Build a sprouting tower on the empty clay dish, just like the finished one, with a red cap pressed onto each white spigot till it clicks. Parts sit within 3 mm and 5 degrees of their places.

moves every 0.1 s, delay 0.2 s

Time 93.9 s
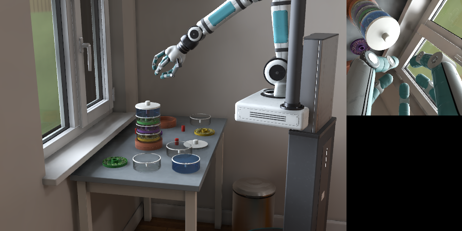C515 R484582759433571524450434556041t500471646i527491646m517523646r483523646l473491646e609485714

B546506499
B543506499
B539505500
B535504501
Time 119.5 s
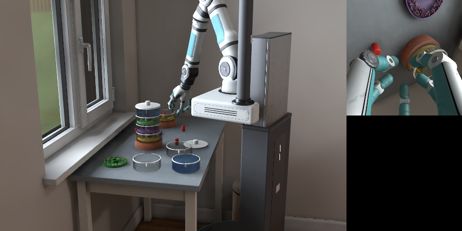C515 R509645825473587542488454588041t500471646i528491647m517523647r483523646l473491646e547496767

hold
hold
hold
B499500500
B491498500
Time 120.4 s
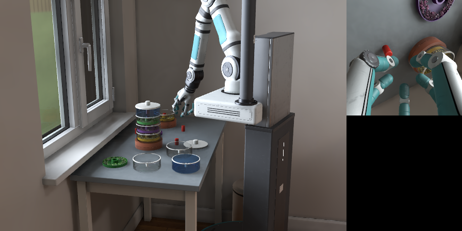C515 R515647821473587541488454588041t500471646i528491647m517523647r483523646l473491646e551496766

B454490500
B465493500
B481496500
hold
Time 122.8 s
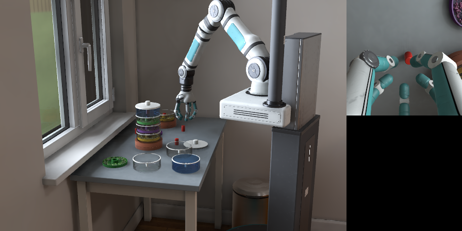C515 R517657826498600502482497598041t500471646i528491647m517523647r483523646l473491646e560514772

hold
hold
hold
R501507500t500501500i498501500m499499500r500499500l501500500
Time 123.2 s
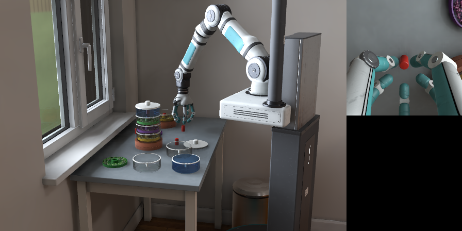C515 R515660827500600500482500598041t500471646i528491647m517523647r483523646l473491646e556519776

R501515500t500505500i495502500m497496500r503496500l504501500
R501518499t500508500i492503500m495494500r505494500l507502500
R500516499t500510500i490503500m493491500r506492500l510503500
R500513499t500511500i489503500m493491500r507491500l511504500
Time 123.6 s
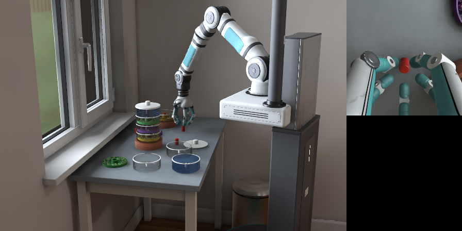C515 R515664827500600500482500598037t500474646i525492647m516521647r484522646l475492646e555521777

R501508500t500504498i494502497m496495497r503495497l505502497
R501504500t500514492i479507487m488483487r512483488l520506488
Rt500499500i498501500m499500500r499500500l500500501
Rt500508497i488504494m493491495r507491495l512504495
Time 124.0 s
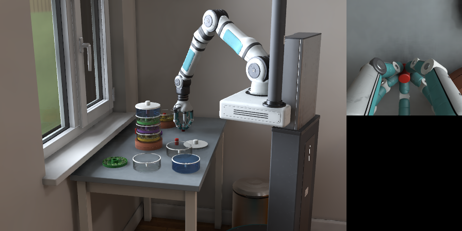C515 R515670827500600500482500598017t500484646i515495646m510513646r490514645l484495645e554525779

Rt500519489i474508482m484478483r516478483l526509482
R501498499t500530478i462512464m476467465r524467465l539512464
R501490496t500528478
R500481489t500527479i464512466m477470467r522470468l536511466
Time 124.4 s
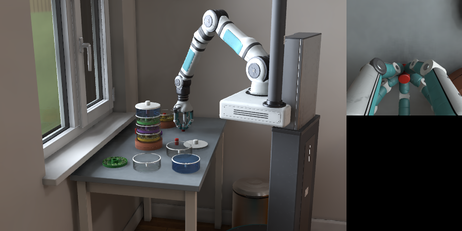C515 R515670827500600500482500598012t500486645i513496645m509511645r491512645l486496645e553525779

R499477475t500526480i465512468m478472469r521471470l535511468
R498478461t500525482i466511469m478472470r521471471l535511469
R497482453
R498486450
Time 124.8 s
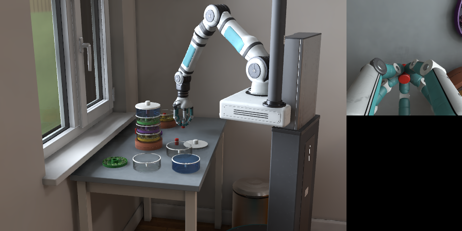C515 R514661817500600501482499598011t500486645i513496645m509511645r492512645l486496645e555516771

R498489450
R498491450
R498492450
R498493450
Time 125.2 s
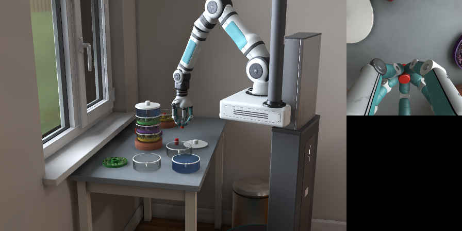C515 R513657798500600501482499598011t500486645i513496645m509511645r492512645l486496645e555509762

R498494450i466511470m478473471r520471471l534510470
R498495450
R498496450
R498497449
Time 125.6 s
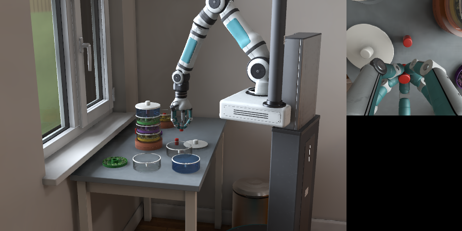C515 R512654776500600501482499598011t500486645i513496645m509511645r492512645l486496645e555503750

R498497449
R497498450
R498500451
R499502453
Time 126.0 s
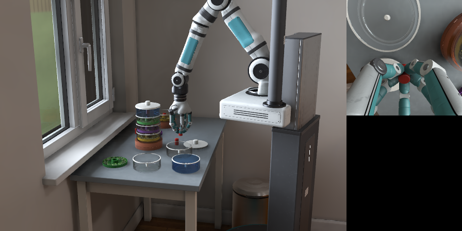C515 R510653753500600501482499598011t500486645i513496645m509511645r492512645l486496645e554500739

R499504463
R499505475
R500503488
hold
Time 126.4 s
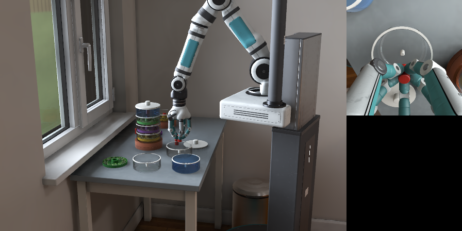C515 R509655735500600501482499598011t500486645i513496645m509511645r492512645l486496645e552500729

hold
hold
hold
hold
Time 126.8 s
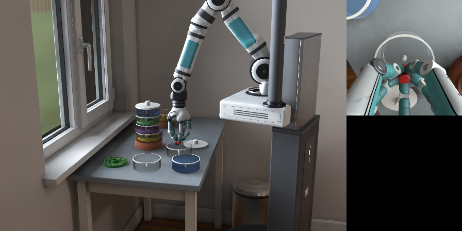C515 R509655733500600500482500598011t500486645i513496645m509511645r492512645l486496645e551500728

hold
R501499501m477474471l535509469
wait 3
R501509500
R501518500
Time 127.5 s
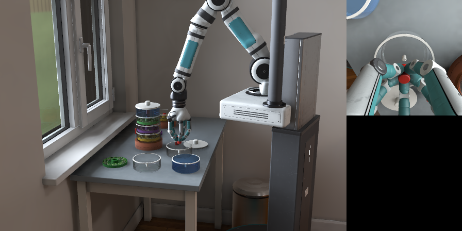C515 R509655733500600500482500598012t500486645i513496645m508511645r492512645l486496645e551500728

R501520500
R501516501
R501513501
R501511500
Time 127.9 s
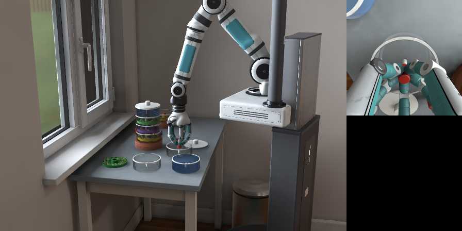C515 R509661733500600500482500598012t500486645i513496645m508511645r492512645l486496645e546504728

R501511500
R501510500
R501509500
R502511500i466511469m479471470r521471470l534511470
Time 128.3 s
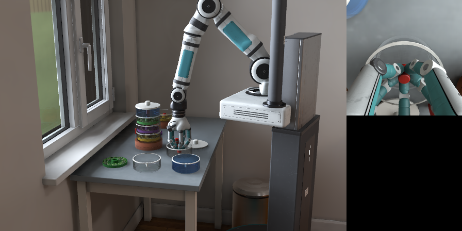C515 R508667733500600500482500598011t500486645i513496645m508511645r492512645l486495645e541508729

R502511500
R501511501t500525481i465511468m478471469l535511469
Rt500526481m478470468r522470469
hold
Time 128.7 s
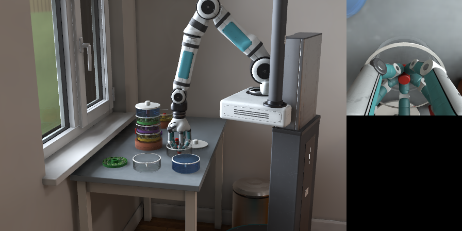C515 R508668733500600500482500598011t500487645i513496645m508511645r492512644l486496645e540509729

R501509501t500527480i464512467m477470467r522469468l536511467
R501500501
R502488503
R502475516
R503467529
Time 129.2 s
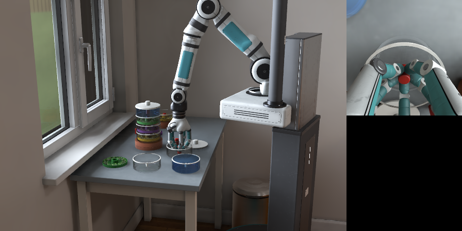C515 R509667733500600500482500598011t500486644i513496645m509511645r492512644l486496645e541508729

R503470540
R502476546
R501480549
R501483550t500526480m477470467r522470468l535511468
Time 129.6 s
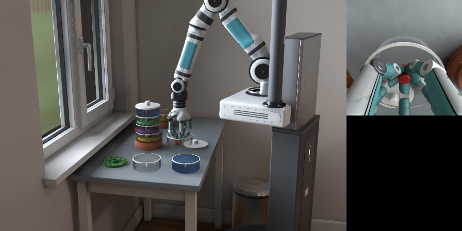C515 R509656744500600500482500598011t500486645i513496645m509511645r492512645l486496645e551501734

R499485551
R498486552
R497488552
R496489551
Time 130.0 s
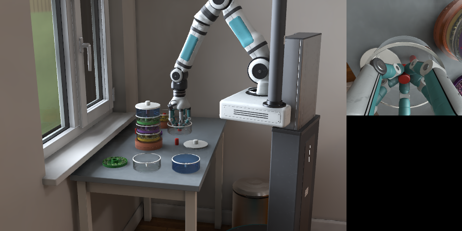C515 R509648769500600500482500598011t500486644i513496645m509511645r492512644l486496645e558500745

R494489551
R493490551
R492491551
R492492551
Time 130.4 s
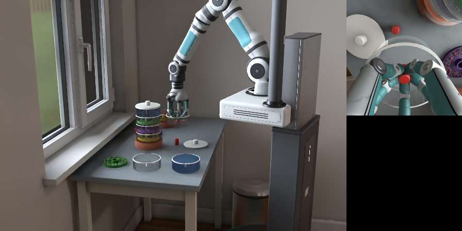C515 R507644789500600500482500598011t500486644i513496645m509511645r492512644l486496645e558502751

R490493551
R489494551
R487495550
R486495550
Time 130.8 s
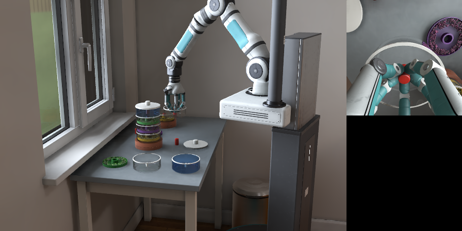C515 R503641811500600500482500598011t500486644i513496645m509510645r492512644l486496645e557508761

R485497550
R485499549
R484502548
R483504545
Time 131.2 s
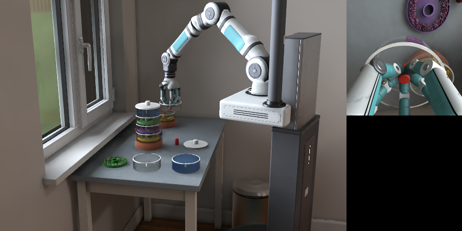C515 R497639833500600500482500598011t500486644i513496645m509510645r492512644l486496645e553518772

R486508534
R492510522
R496506510
R499501503
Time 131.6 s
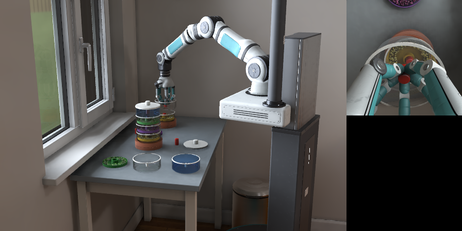C515 R490642852501600499482501598011t500486644i513496645m509511645r492512644l486496645e549534782

hold
hold
hold
hold
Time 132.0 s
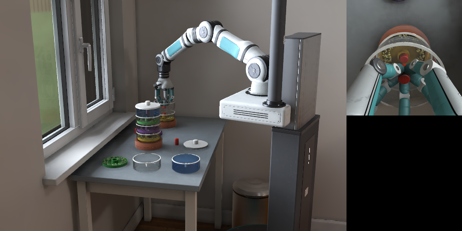C515 R489644855500600500482500598011t500486644i513496645m509511645r492512644l486496645e548538784

hold
R500498498
hold
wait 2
R501505500
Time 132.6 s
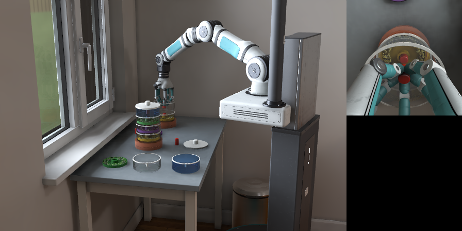C515 R489644855500600500482500598011t500486644i513496645m509511645r492512644l486496645e548538783

R501510499
R501510499
R501507499
R501506500
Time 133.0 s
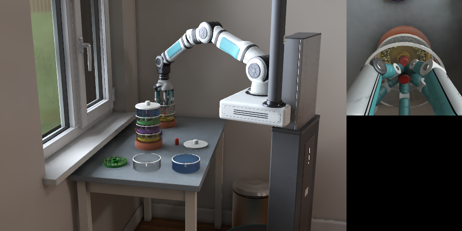C515 R489647855500600500482500598011t500486644i513496645m509511645r492512644l486496645e548539784

R501505500
hold
R501501499
hold
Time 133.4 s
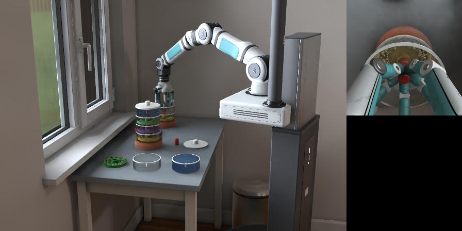C515 R489649855500600500482500598011t500486644i513496645m509510645r492512644l486496645e547541784

hold
R501500499t500514492i480507486m486483486r512482487l520506487
R501499499t500501500i499500500m500499500r500499500l501500500
Rt500499500i501500500m500501500r500501500l499500500
hold
R501500499t500500499i500500499m500500499r500500499l500500499
Rt500499499i500500499m500500499r500500499l500500499
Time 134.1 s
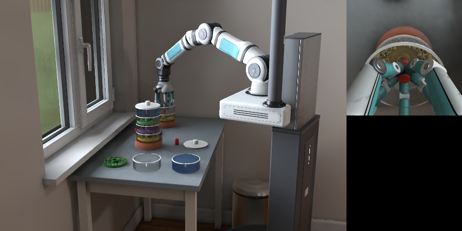C515 R489649855500600500482500598016t500484646i515495646m510512646r491514646l484495646e547540784

Rt500495499i504499499m503504499r497503499l496498499
Rt500489500i511496500m506509500r493508500l490496500
Rt500490501i512496501m506510501r493509501l490496501
R501492500t500496502i506498502m503505502r497504502l495498502
R501481500t500497501i504499501m502504501r498503501l496499501
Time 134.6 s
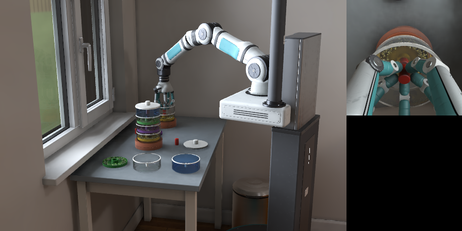C515 R489649855500600500482500598024t500480644i518494645m512515645r489516644l481494645e547541784

R500473499501499501500t500494501i505499501m503504501r497504501l495498501
R500473497503499503500t500493500i506498500m504505500r496505500l494498500
R498475491506500506500
R496478484510500509500l497499500
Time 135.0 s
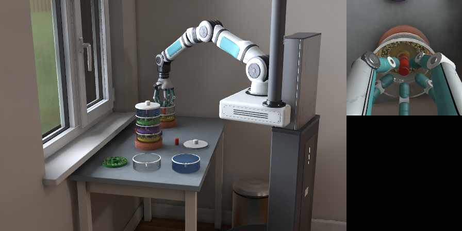C515 R489643855500600501482499598039t500473646i526492646m516522646r484522646l474492646e549537783

R493484476513500511500
R491491471513500513500
R489499466512500514500
R488506462510500514500
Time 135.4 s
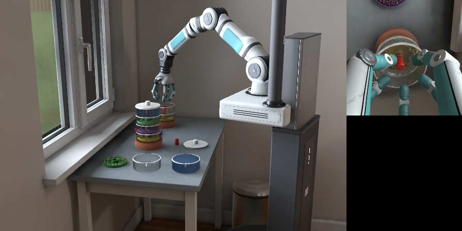C515 R486634849487598515483483597049t500467646i531490646m520526646r481526646l469490646e553520774

R486513459507499511500
R486519460502499506500
R486525464496500500500
R487529470491500493500
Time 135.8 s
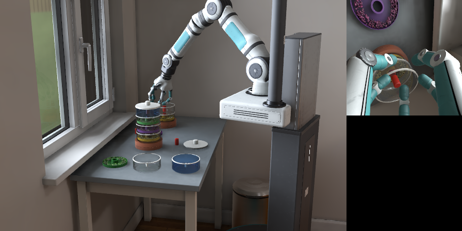C515 R480636833469591529487466593049t500467646i531490646m520526646r481526646l469490646e555511763

R490530476488499489500
R493529483488499487500
R495528489489500486500
R496528493489500486500
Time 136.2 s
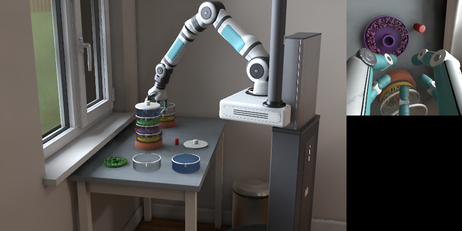C515 R474648820476595519485477596049t500467646i531490646m520526646r481526646l469490646e547517763

R498524496491500489500
R500518499493500492500
R501509500496500495500
R501503500
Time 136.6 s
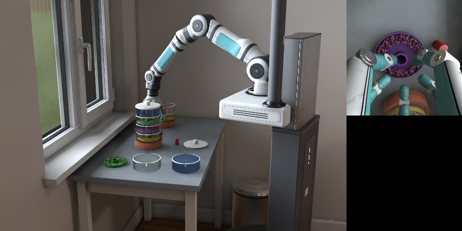C515 R473661816496600504482496598049t500467646i531490646m520526646r481526646l469490646e538531767

hold
hold
hold
hold
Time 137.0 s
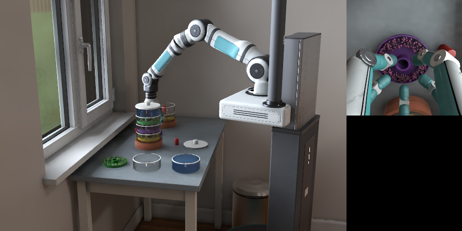C515 R473663815500600500482500598049t500467646i531490646m520526646r481526646l469490646e536535769

hold
R501499501
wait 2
R502500500t500499500r500501500
R502505498t500503500i497501500m498498500r502498500l503501500
R502511496t500506500i494502500m496495500r504495500l506502500
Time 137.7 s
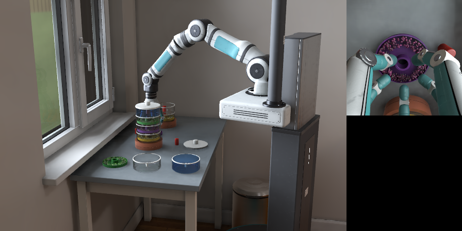C515 R473664816500600500482500598049t500467646i531490646m520526646r481526646l469490646e536535769

R501514496t500510500i490503500m494492500r506492500l509503500
R501513498i492503500
R501510499t500508497i488504495m493490495r507490495l512504495
R501506499t500500501i499500500m499500500r500500501l501500500
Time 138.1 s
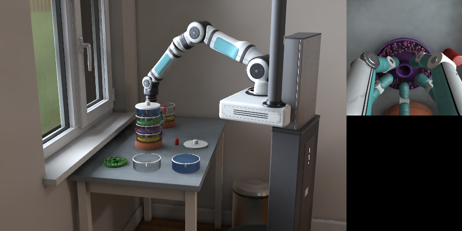C515 R473669814500600500482500598036t500474646i525492647m516521647r485521646l475492647e535538769

R501503500t500501501i498501501m499499501r501499501l502501501
Rt500506498i491503496m494493496r505493496l509503496
Rt500519489i473509483m484477483r516478483l527509483
Rt500527481i464512469m478469470r522469470l536512470
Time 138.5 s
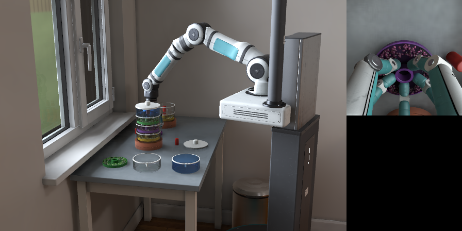C515 R473671814500600500482500598029t500477647i520493646m513518646r487518646l479493646e534540770

R501497500t500521486i469510477m482474478r519475478l530510477
R501487500t500520487i471509478m483476479r518476479l529510478
R502475501m483475479r519476479l529511478
R504463502t500520487i470509477m483474478r520476478l530511477
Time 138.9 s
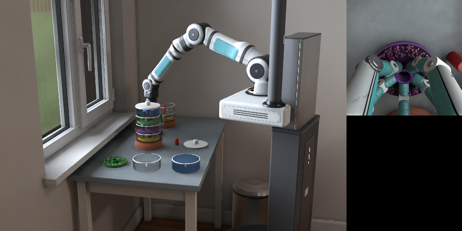C515 R473671814500600500482500598022t500481644i518495644m510516644r488515644l482493645e534540770

R507454504
R511450508
R516451512
R520455518
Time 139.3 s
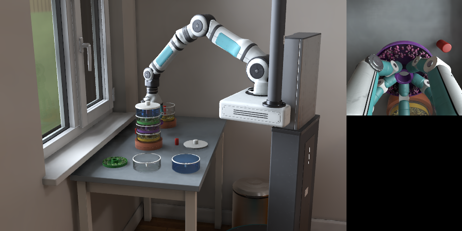C515 R475654815500600500482500598022t500481644i518495644m511516644r488515644l482493645e538530767

R522460524l530512476
R523467530
R522473536
R518481543
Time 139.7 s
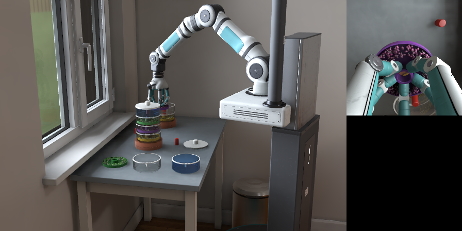C515 R483636824500600500482500598022t500481644i518495644m511516644r488516644l482494644e547519767

R512491547
R505503548i469508476m483474477r520475477
R500512544
R498518531
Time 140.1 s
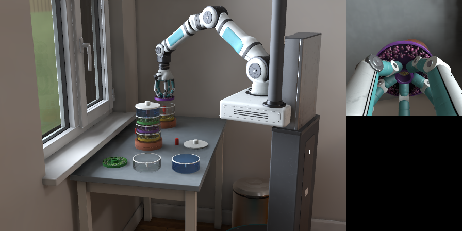C515 R490629843500600500482500598022t500481644i518495644m511516644r488516644l482494644e552521773

R498518517
R499510506
hold
hold
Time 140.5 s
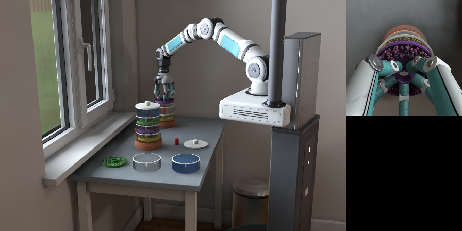C515 R489637855500600499482501598022t500481644i518494644m511515644r488516644l482494644e549534782

R501499499
hold
hold
R500504498
R499510498
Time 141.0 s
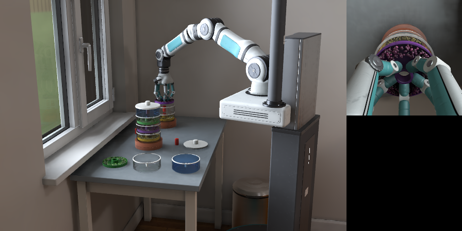C515 R489637855500600500482500598022t500481644i518494644m511515644r488516644l482494644e549535783

R500512498
R501510499
R501512499
R501515500
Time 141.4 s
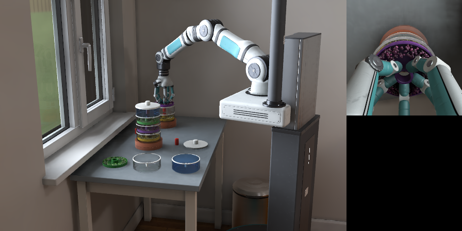C515 R489641855500600500482500598022t500481644i518494644m511515644r488516644l482494644e549537783

R500515500
R501514499
R501510499
R501507499
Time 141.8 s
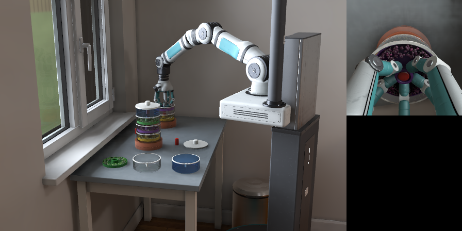C515 R489648855500600500482500598022t500481644i518494644m511515644r488516644l482494644e548540784

hold
hold
hold
hold
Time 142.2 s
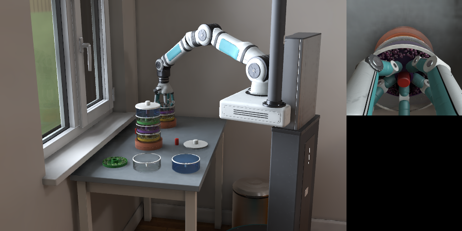C515 R489651855500600500482500598022t500481644i518494644m511515644r489516644l482494644e547542785

hold
hold
R501500499
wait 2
R500499499t500511494i483505490m490485490r511486490l517507490
Rt500501500i499500500m500499500r500499500l501500500
Rt500499500i501500500m500501500r500501500l499500500
R501499500
Rt500500499i500500499m500500499r500500499l500500499
Rt500499499i500500499r500500499l500500499
Rt500497500i503499500m502502500r499502500l497499500
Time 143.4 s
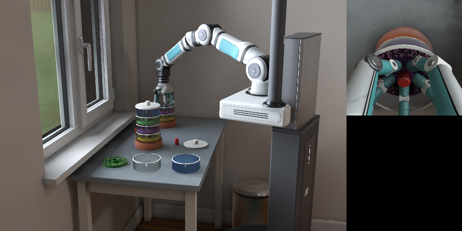C515 R489650855500600500482500598026t500479645i520494645m512517645r487517645l480493645e547542785

Rt500497500m502502500
R501497499t500498500r498503500
R501488499t500500499i503498500m502502500l497499500
R501477499t500501500i502499500m501501500r499501500l498500500
R500471498502500501500t500498501i503499501m501502501r499501501l498500501
